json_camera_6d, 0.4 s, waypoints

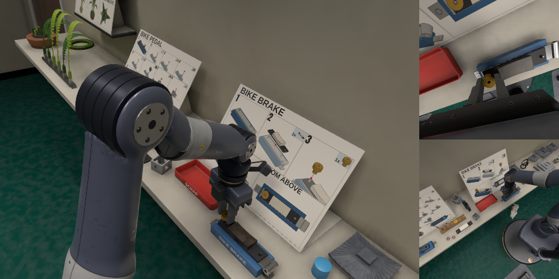R 43 191 834, -7 82 57, 55 51 -66, 26. Base. Camera 702, 6 -82 -57
{"arm": {"position": [0.043, 0.191, 0.834], "rotation": [0.833, -0.267, 0.485, 0.549, 0.509, -0.662], "gripper": 0.026}, "base": [0.000, 0.000, 0.000]}

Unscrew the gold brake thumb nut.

{"arm": {"position": [0.042, 0.190, 0.834], "rotation": [0.809, -0.288, 0.513, 0.584, 0.497, -0.642], "gripper": 0.021}, "base": [0.000, 0.000, 0.000]}
